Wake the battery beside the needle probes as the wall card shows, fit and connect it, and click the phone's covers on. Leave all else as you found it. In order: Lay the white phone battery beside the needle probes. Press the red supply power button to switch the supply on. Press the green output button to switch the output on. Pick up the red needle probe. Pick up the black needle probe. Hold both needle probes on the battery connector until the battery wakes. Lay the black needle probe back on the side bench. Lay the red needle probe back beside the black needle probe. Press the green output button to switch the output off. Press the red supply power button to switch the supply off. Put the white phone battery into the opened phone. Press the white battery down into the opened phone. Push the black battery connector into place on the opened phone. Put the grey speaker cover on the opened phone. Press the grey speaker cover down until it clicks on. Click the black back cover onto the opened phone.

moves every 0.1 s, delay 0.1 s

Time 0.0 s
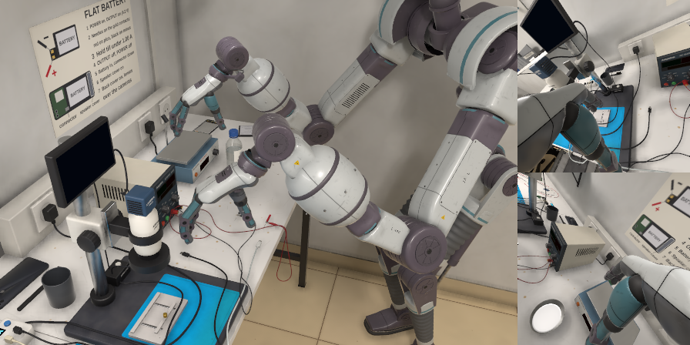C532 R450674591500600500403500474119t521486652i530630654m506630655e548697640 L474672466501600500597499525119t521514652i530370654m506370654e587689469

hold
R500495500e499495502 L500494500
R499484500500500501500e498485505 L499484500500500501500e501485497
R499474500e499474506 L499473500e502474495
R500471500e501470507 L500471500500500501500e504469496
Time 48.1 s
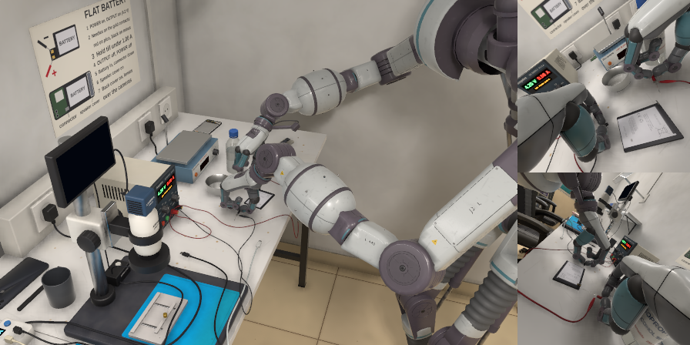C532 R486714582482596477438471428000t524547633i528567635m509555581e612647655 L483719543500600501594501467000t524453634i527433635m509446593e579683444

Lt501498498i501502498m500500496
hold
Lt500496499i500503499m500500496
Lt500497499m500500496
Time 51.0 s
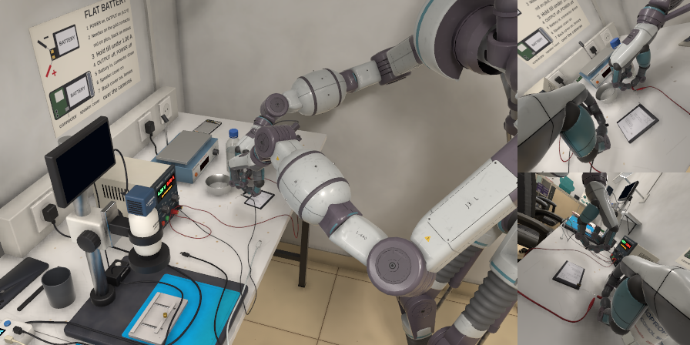C532 R486714582482596477438471428000t524547633i528567635m509555581e612647655 L489703544499600500576500435000t524453633i528433635m509445581e569673432

L508497493501517499500
L509498493500517499500
L508497494500516500500
L505498497501510499500
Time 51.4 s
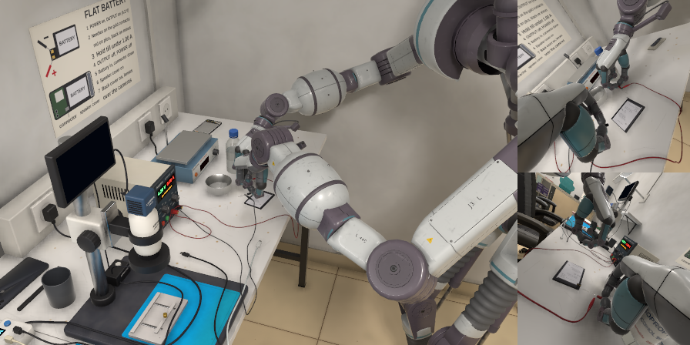C532 R486714582482596477438471428000t524547633i528567635m509555581e612647655 L493702541499600500557500418000t524453633i528433635m509445581e566669425

L502500498501504499500
hold
hold
hold
L507502508501508500500
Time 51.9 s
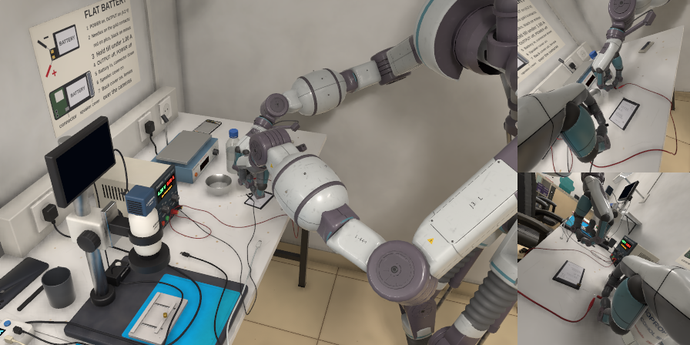C532 R486714582482596477437471428000t524547633i528567635m509555581e612647655 L493701541500600500552501414000t524453633i528433635m509445581e566668423

L514504516503516501500
L517505520504519502500
L517506520505519502500
L517505520505519502500
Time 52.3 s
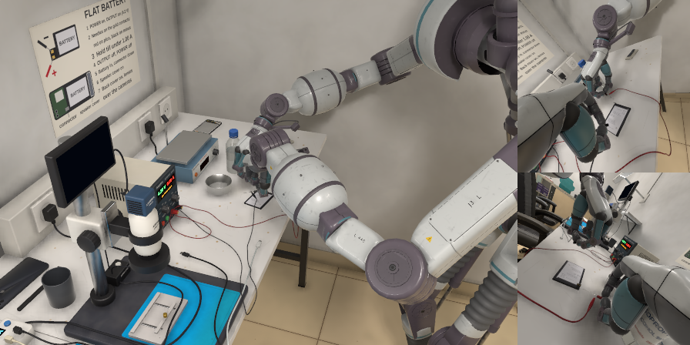C532 R486714582482596477437471428000t524547633i528567635m509555581e612647655 L498703546498600504535504407000t524453633i528433635m509445581e565668424

L517505520505519501500
L517505520504519501500
L516505520505520501500
L516506519505520501500
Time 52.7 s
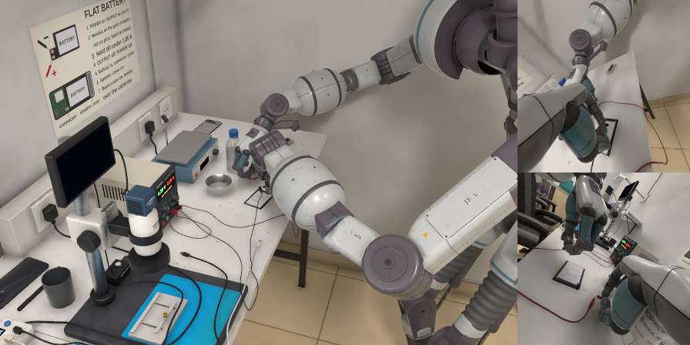C532 R486714582482596477437471428000t524547633i528567635m509555581e612647655 L506705555498599511508511401000t524453633i528433635m509445581e564668427

L516506519505519501500
L515508518504517502500
L512511515503515501500
L508516511502510500500
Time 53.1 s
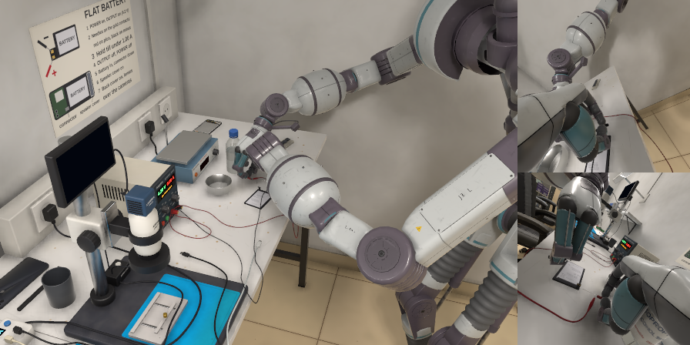C532 R486714582482596477437471428000t524547633i528567635m509555581e612647655 L512707563499598518480518404000t524453633i528433635m509445581e563668433

L502520506
L497518504t500498500i501504498m500500499
L495511503
L497505502
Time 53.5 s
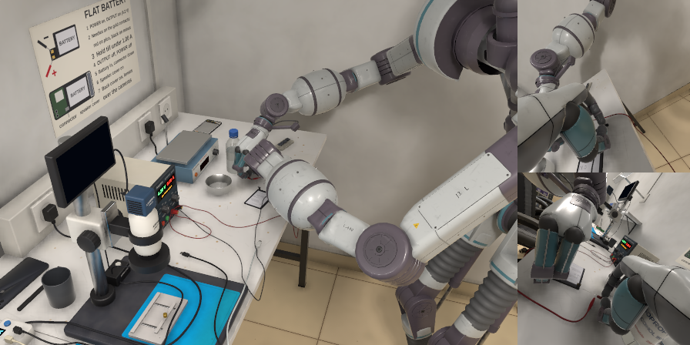C532 R486714582482596477437471428000t524547633i528567635m509555581e612647655 L514714566501598520472519406000t524453633i528433635m509445581e564670438

L499502500
hold
L500500499500500501500
hold
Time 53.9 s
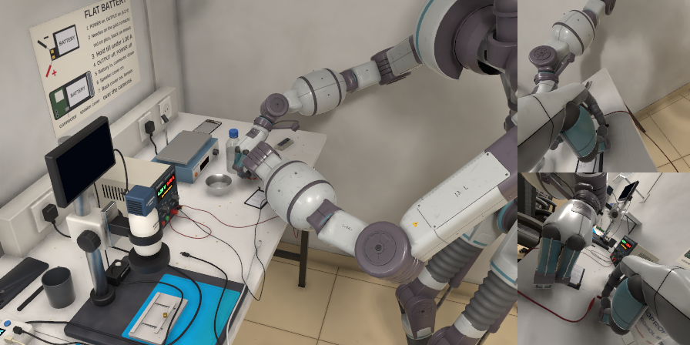C532 R486714582482596477438471428000t524547633i528567635m509555581e612647655 L513716567501598520472519406000t524454634i528434635m509445581e564670439

hold
Lt500496498
hold
hold
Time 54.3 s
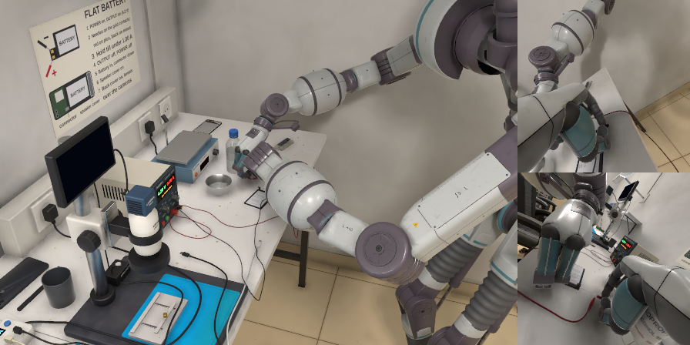C532 R486714582482596477437471428000t524547633i528567635m509555581e612647655 L513716567500598520471519406000t524454634i528434635m509445581e564670439

L499500502498501495500e487487504
L498499505497502490500e477477509
L496498506497502487500e475474514
R500501500 L497500505497502487500e480478516
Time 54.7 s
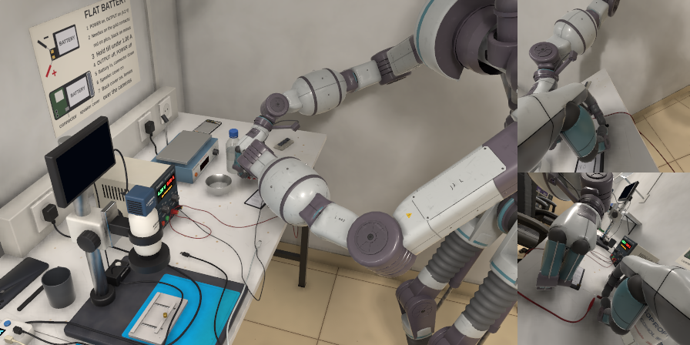C532 R486714582482596477437471428000t524547633i528567635m509555581e612647655 L513715568509598517471519406000t524454634i528434635m509445581e559665441

L497499503e487486511
L500499501499501497500
L501500499
L500499500
